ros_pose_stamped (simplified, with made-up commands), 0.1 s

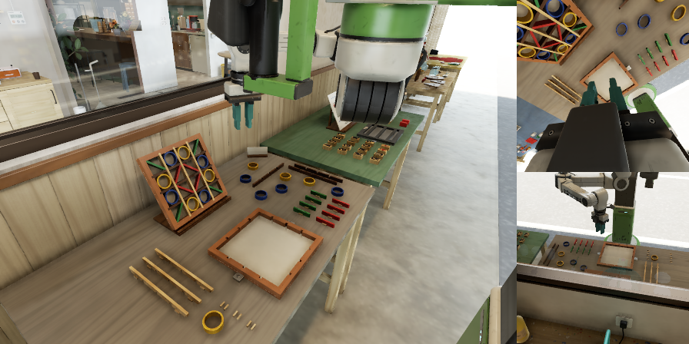R 687 -51 341, 0 0 -100, -50 -86 -1, 25. Base. Camera 175 571 650, 51 -70 -51, -80 -60 2
pose: {position: {x: 0.6870, y: -0.0513, z: 0.3411}, orientation: {x: -0.965, y: 0.262, z: 0.000, w: 0.003}}
gripper: {position: 0.0252}
base: {forward: 0.0000, left: 0.0000, turn_left: 0.000}

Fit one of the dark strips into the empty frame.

pose: {position: {x: 0.6980, y: -0.0888, z: 0.3047}, orientation: {x: -0.945, y: 0.328, z: 0.000, w: 0.003}}
gripper: {position: 0.0202}
